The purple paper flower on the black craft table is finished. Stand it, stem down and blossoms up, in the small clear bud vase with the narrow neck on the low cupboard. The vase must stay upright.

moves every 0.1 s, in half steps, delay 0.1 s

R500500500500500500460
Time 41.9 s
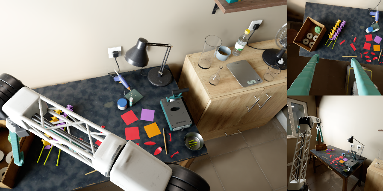C556 R416737336500600500596500527190e529651278

R493502508500500500460
R483504520500500500460
R472512532500502500500
R466520540500504500460
R464528543500508500460
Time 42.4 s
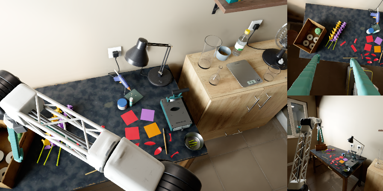C556 R411740342500600500597500526172e522656282

R465534542500510500460
R468538539500514500460
R469540536501516502460
R469544536501516502460
R473544534503518501460
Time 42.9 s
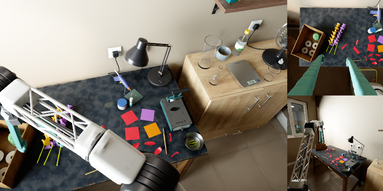C556 R403749351500600499599500515132e514663289

R472548532503518501460
R473546530501518502460
R475550531501516502460
R478552527501516502460
R481552523501518502460
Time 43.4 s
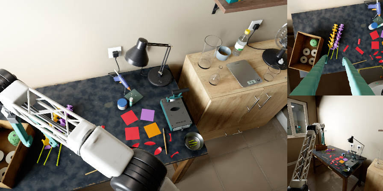C556 R396761360500600500600500499087e506671295

R484556522500518500460
R485556519501516502460
R488560515501514502460
R492560511503512501460
R493562508502510499500
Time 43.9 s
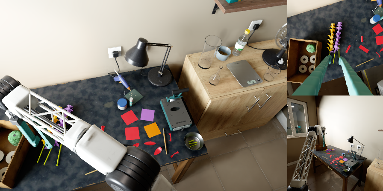C556 R392777365500600499599500485042e502676299

R494560505501506502500
R496562505
R499554503
R498544501
R500526500
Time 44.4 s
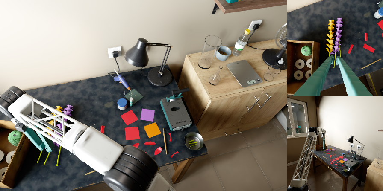C556 R390793366500600500598500481015e501678300

R502510499
hold
hold
hold
R501514497
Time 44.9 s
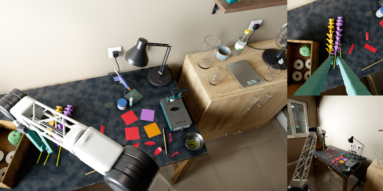C556 R390795366500600500598500481015e501677300

R502532495
R503550496
R504556498
R502550499
R502534499
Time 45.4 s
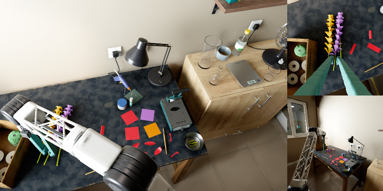C556 R391806365500600500598500481015e500678300

R500516500
hold
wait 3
R502500499500500500485
hold
hold
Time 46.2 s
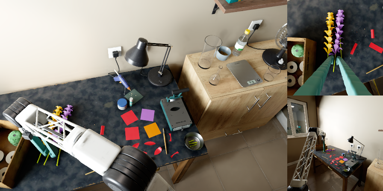C556 R391809365500600500598500481015e500679300

hold
hold
hold
hold
hold
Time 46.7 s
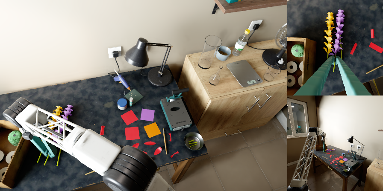C556 R391809365500600500598500481002e500678300

R500496500
R500482500
R502464499
R504440500
R508422498
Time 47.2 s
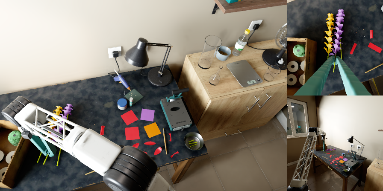C556 R391804365500600500598500481000e501677300

R514414497
R518420495
R516440496
R513464498
R506482499
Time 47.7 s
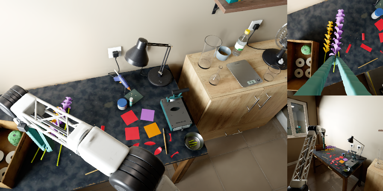C556 R394786364499600500598501481000e505673298

hold
R500500500
hold
hold
R510484497
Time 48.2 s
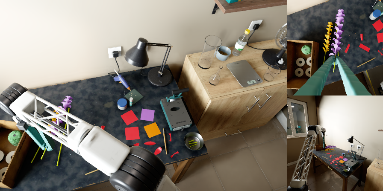C556 R395784364500600500598500481000e506673298

R521466496501500502500
R538444494502502504500
R553430493503502505500
R571414493504500507500
R583404496505500511500
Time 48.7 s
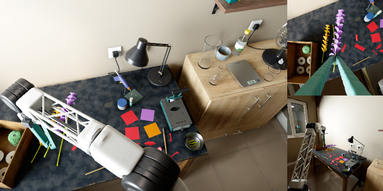C556 R404772363496600502598504480000e515665294

R589408497506500512500
R588414500506500512500
R585422504508500512500
R586426506509498513500
R584430506512498514500
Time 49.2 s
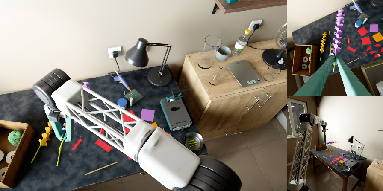C556 R426749363483598508597518481000e545645281

R585434508513498516500
R584438511514498515500
R586440514517500516500
R587444516520500517500
R589446515520500517500
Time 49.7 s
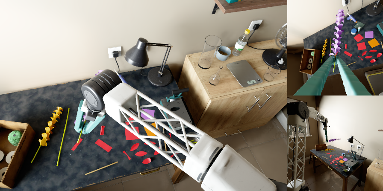C556 R449733366467592519592536486000e577632263

R591446519522500516500
R592448522523502515500
R599448526528504515500
R606448531531506516500
R617448535534508514500
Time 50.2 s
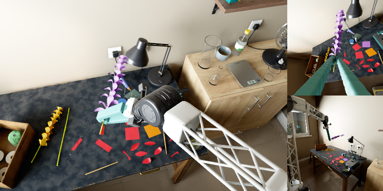C556 R473719372452579538585553496000e606628238

R622452541535512511500
R626456544536514509500
R628460549537516506500
R628464553538518503500
R628470558536520500500
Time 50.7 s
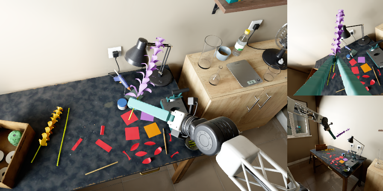C556 R505707383448557564578563508000e625631208

R630476562534522496500
R630482566533524494500
R632486570532524493500
R632492574531522491500
R636496577528524488500
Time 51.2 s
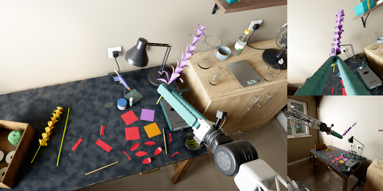C556 R540700400464533587582557512000e625635192

R639502584527524486500
R643506586526528485500
R640512590524528481500
R634514591521530480500
R625520591520530478500
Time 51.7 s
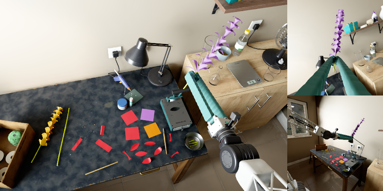C556 R569701418482519597589544508000e617632198

R619522592519530477500
R613528593517530476500
R607532596515530477500
R600538595512528476500
R594542596511526477500
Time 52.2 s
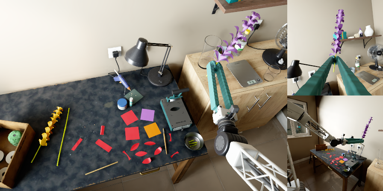C556 R602709443510505599597522490000e607628235

R588546597507524478500
R584550599506522481500
R580556599504520482500
R573562600503518485500
R565568601501516488500
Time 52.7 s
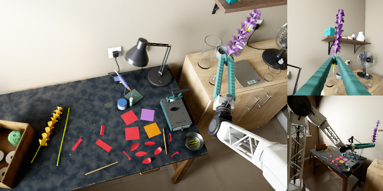C556 R625721467527498596596507474000e604632275

R557574603500514491500
R546574594498512492500
R528570580497506495500
R510554560496502497500
R499540538
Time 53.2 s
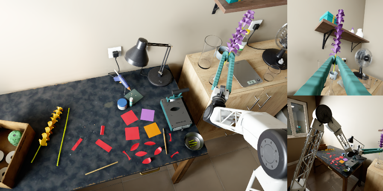C556 R636739489534497594594500466000e603642308

R497524520498500501500
hold
hold
hold
R500510500
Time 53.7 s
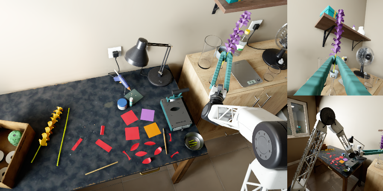C556 R635742491534498594594500466000e603644311

R500522500
R500532500
R500534500
R500536500
R500538500498500501500
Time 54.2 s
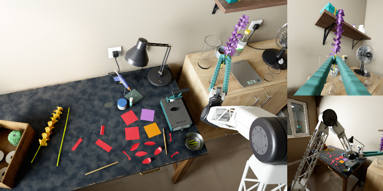C556 R635748492534498594594500466000e603646315

R501538502
R501536502496500500500
R501528502
R500518500
R500510500
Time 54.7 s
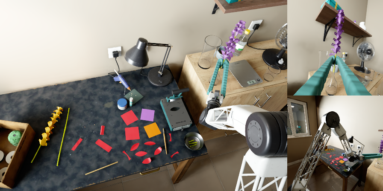C556 R635757492534500594594500466000e603650322

hold
hold
hold
R500498500500500500528
hold
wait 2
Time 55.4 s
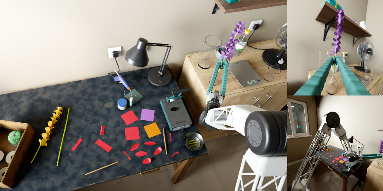C556 R635758492534500594594500466001e603650322

hold
hold
hold
hold
R500506500
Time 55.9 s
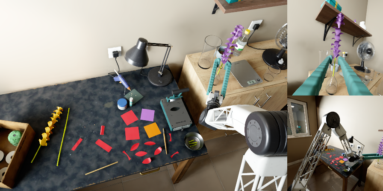C556 R635758492534500594594500466034e603650322

R500514500
R500524500
R500532500
R500538500
R500538500
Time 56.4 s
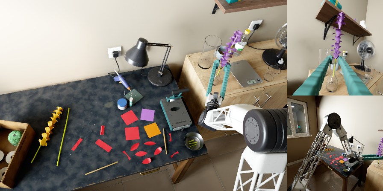C556 R635763492534500594594500466034e602653328

R500536500
R500536500
R500532500
R500522500
R500514500
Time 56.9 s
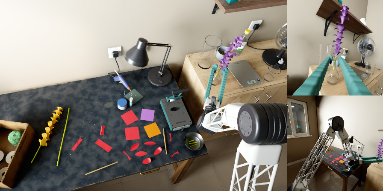C556 R635772492534500594594500466034e602657334

hold
hold
hold
R495498487500500500540
R490498471500500500540
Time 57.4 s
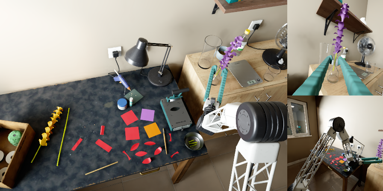C556 R635774492534500594594500466034e602658336

R482496451500500500540
R476496436500500500540
R472486422500500500540
R472480418501502502540
R473474424501502502540
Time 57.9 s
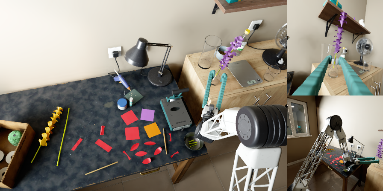C556 R630772476534500594594500466051e598652326

R478474439500500500535
R485476458
R490484476
R497490490
R500496496
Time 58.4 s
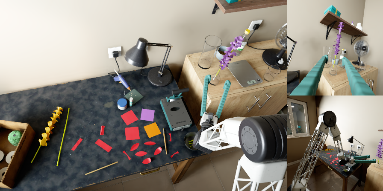C556 R625766464534500594594500466091e596647316

hold
hold
hold
hold
hold
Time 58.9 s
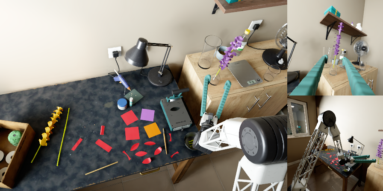C556 R625766463534500594594500466091e596647316

hold
hold
hold
hold
hold
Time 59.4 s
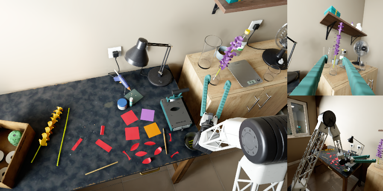C556 R625766463534500594594500466091e596647316

done
